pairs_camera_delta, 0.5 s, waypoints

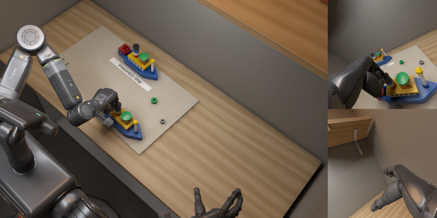R 149 234 1039, 28 -58 77, 93 -2 -35, 96, tips 15 -12 123, 21 106 124, 4 106 125, -13 107 122, -28 104 102. L -191 -16 1487, 22 27 94, -43 89 -15, 0, tips 21 -44 81, 17 -50 125, 6 -44 75, -10 -40 66, -22 -39 60. Base. Camera 1405, 3 -53 -85

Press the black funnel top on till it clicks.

R: position x=+2 y=-2 z=+1 rotation rx=-0.1 ry=+0.0 rz=+0.0 | L: position x=-1 y=-4 z=-2 rotation rx=-1.1 ry=-1.2 rz=+0.7 thumb thumb_x=+0 thumb_y=+0 thumb_z=+0 index index_x=+1 index_y=+4 index_z=-1 middle middle_x=+0 middle_y=+0 middle_z=+0 ring ring_x=+0 ring_y=+0 ring_z=+0 little little_x=+0 little_y=+0 little_z=+0 | base forward=+0 left=+0 turn_left=+0.0
